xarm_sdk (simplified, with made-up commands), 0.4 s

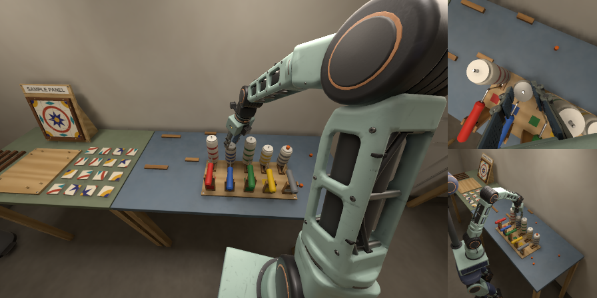R 522 227 181, 20 24 -95, 78 -63 0, 41. Base. Camera -1 152 675, 68 14 -72, 21 -98 0
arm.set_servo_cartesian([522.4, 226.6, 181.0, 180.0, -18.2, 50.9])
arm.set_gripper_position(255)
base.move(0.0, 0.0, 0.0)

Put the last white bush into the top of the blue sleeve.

arm.set_servo_cartesian([521.6, 225.7, 170.6, 179.8, -17.7, 51.0])
arm.set_gripper_position(197)
base.move(-0.2, -0.2, 0.0)
